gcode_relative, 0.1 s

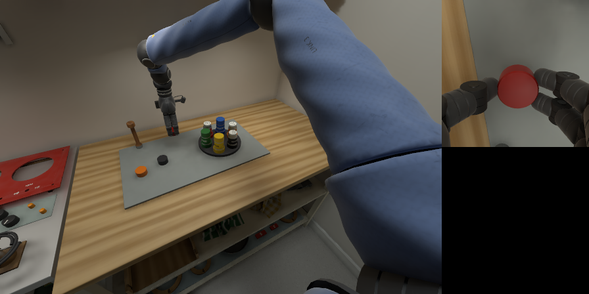R 895 -14 951, 0 0 -100, -100 -3 0, 35, tips 0 -29 176, 15 29 178, -15 29 177. Base. Camera 139 -28 1433, 73 -23 -64, -30 -95 0

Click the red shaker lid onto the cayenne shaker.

G91 G1 X-2.4 Y-16.9 Z7.0 A-0.1 B-0.1 C4.2 S20.5
